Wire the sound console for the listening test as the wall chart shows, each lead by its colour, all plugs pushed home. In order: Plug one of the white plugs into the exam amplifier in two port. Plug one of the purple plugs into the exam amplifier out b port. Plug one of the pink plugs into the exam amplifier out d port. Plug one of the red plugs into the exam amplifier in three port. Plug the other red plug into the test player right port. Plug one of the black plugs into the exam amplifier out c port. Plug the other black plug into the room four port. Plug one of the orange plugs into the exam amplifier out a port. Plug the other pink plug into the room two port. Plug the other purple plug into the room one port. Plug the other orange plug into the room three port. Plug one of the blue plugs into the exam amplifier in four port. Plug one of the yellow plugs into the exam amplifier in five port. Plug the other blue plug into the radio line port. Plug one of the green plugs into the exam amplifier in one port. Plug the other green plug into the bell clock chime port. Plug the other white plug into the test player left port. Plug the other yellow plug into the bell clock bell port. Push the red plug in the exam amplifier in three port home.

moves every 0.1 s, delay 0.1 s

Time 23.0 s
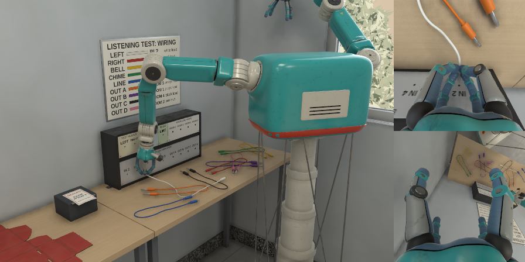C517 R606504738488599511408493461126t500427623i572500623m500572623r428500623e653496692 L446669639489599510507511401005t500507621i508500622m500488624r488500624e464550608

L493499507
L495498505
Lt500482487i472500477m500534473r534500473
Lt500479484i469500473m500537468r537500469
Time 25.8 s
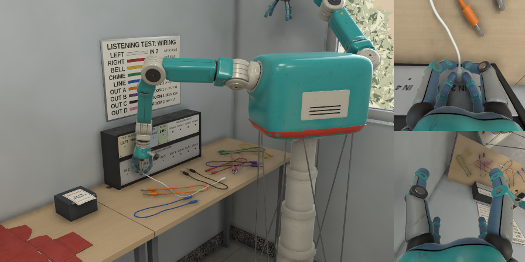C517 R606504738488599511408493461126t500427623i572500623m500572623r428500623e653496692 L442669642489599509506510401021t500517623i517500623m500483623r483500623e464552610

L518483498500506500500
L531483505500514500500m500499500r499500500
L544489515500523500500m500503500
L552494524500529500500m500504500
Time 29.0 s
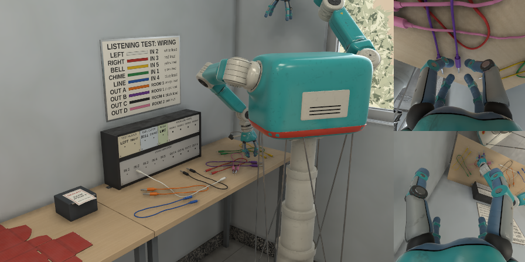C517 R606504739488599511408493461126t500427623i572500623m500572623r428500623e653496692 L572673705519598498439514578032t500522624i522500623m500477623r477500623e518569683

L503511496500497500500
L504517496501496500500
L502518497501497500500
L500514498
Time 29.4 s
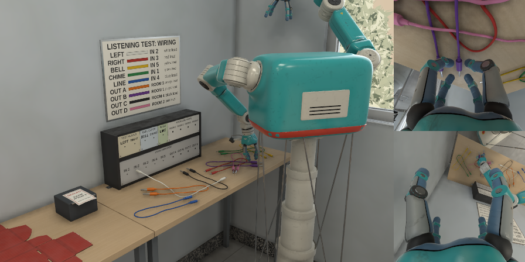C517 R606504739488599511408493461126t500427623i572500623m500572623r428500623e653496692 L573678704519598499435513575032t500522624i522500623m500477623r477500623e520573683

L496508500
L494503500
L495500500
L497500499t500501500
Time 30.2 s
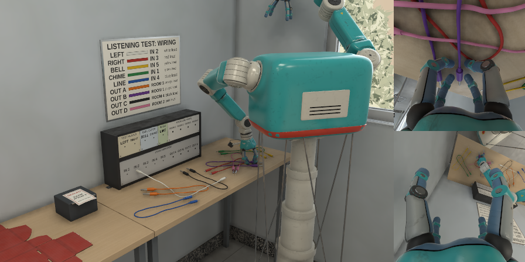C517 R606504738488599511408493461126t500427623i572500623m500572623r428500623e653496692 L572683704519598499434513574031t500521623i521500623m500477623r477500623e519576682

L501501499t500497501i497500501m500504500r505500500
hold
Lt500496500m500504500
Lt500495500i495500500m500505500r505500500
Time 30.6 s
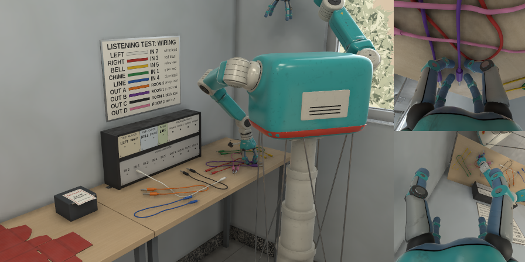C517 R606504738488599511408493461126t500427623i572500623m500572623r428500623e653496692 L571683704519598499434513574027t500520623i520500623m500479623r480500623e520576682

L502501499t500495500i495500500r505500500
Lm500505500r505500500
Lt500496501i496500501m500500499r500500499
Lt500496500i496500500m500499499r500500499
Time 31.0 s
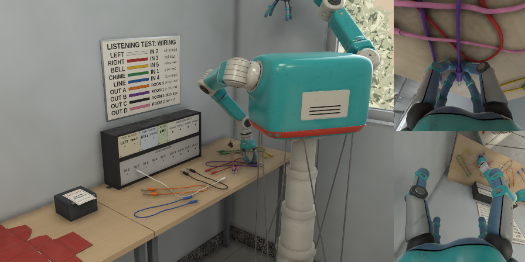C517 R606504739488599511408493461126t500427623i572500623m500572623r428500623e653496692 L572683704518598499434513574018t500514623i514500623m500483623r484500624e520577682

Lt500496500i495500500
Lt500495497i493500496m500508497r509500496
Lt500485490i478500485m500524487r524500486
Lt500476482i467500472m500535475r535500474
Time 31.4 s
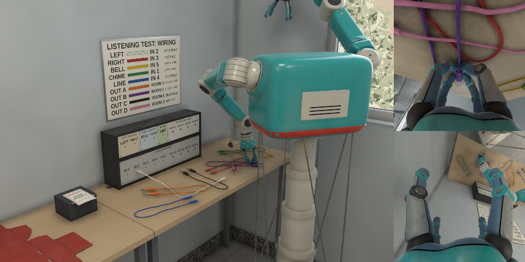C517 R606504738488599511408493461126t500427623i572500623m500572623r428500623e653496692 L572683704519598499434513574015t500511623i512500623m500483622r484500623e520576682

Lt500474480i465500468m500537470r537500469
Lt500476481
L501497499
L500493499t500481485i471500475m500534473r534500472
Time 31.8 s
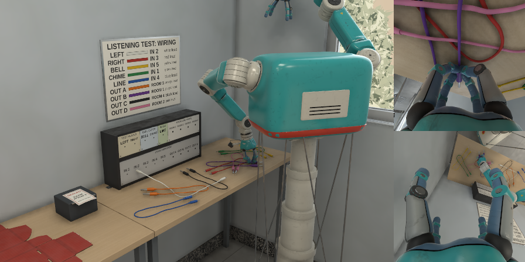C517 R606504738488599511408493461126t500427623i572500623m500572623r428500623e653496692 L572683704519598499434513574008t500506620i508500620m500485622r486500623e520577682

L500481500t500483488i474500479m500531477r532500476e497483503
L500471499t500486491i477500483m500528481r528500480e495476504
L499473499e495478503
L499480499
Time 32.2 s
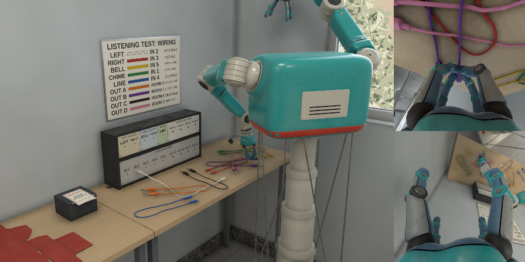C517 R606504739488599511408493461126t500427623i572500623m500572623r428500623e654496692 L572676704519598499434513574008t500506620i508500621m500485623r486500623e518570683

L500489499
hold
L500498499
hold
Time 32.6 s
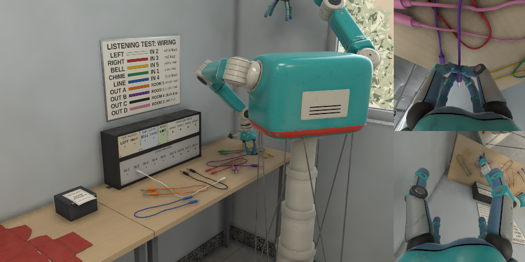C517 R606504739488599511408493461126t500427623i572500623m500572623r428500623e654496692 L571671704519598499434513574008t500506620i508500621m500485623r486500623e517566683

L499498499500499500500
L494495497500493500500
L487490495500486500500
L476484492500475500500
L466480488499465500500
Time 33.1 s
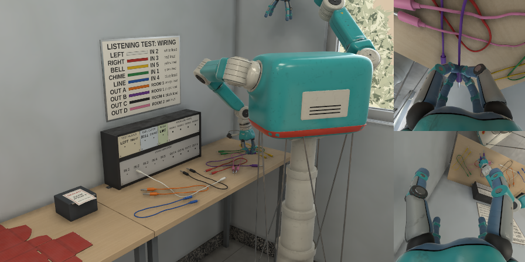C517 R606505739488599511408493461126t500427623i572500623m500572623r428500623e654496692 L569670703519598501427513567008t500506620i508500621m500485623r486500623e514564683

L461483486499459500500
L459488486499456500500t500483488i473500478m500531477r531500476
L459493486499456500500t500484489i474500480m500530479r530500478
L459496486499456500500t500486490i476500482m500528481r528500480
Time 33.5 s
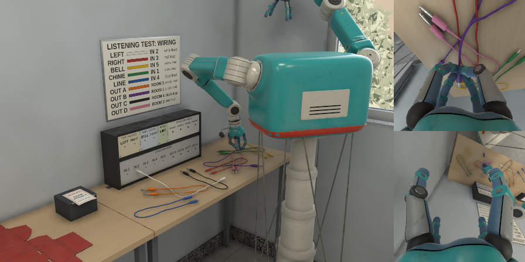C517 R606504739488599511408493461126t500427623i572500623m500572623r428500623e654495692 L552663698515598510402513515007t500506620i508500621m500485623r486500623e498558674

L459498486499456501500
L460499486499455500500
L460500487499455500500e475505471
L459500487499456500500e479502473
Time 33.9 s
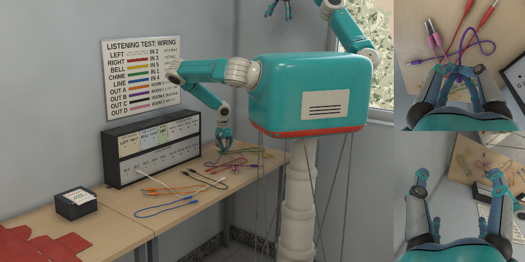C517 R606504739488599511408493461126t500427623i572500623m500572623r428500623e654496692 L534662692505599516414512451007t500506620i508500621m500485623r486500623e483562661

L459502487499456500500
L459504487499456500500
L459509488500456499500
L460514491500459499500
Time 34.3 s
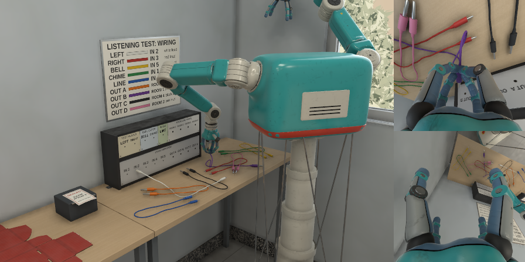C517 R606504739488599511408493461126t500427623i572500623m500572623r428500623e653496692 L516663687494599514462511408007t500506620i508500621m500485623r486500623e474563649

L466514499500472500500
L474510508500486500500e500503499
L483506510500495500500e502500504
L491503507
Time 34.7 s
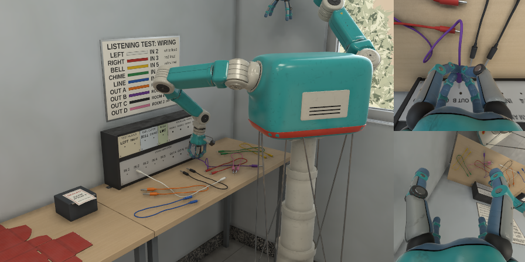C517 R606504738488599511408493461126t500427623i572500623m500572623r428500623e653496692 L501669686489599510505511401007t500506620i508500621m500485623r486500623e472566643

L497501502
hold
hold
hold
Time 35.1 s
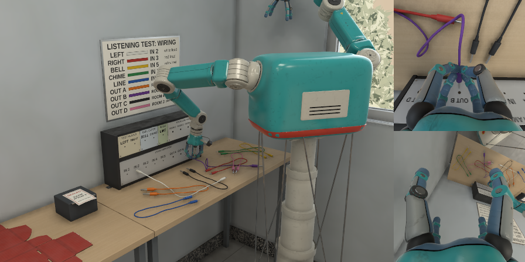C517 R606504738488599511408493461126t500427623i572500623m500572623r428500623e653496692 L499670688489599510506510401007t500506620i508500621m500485623r486500623e472566644

L498498502500500499500
L495497504499500499500
L491496506498501498500
L490496507498501498500
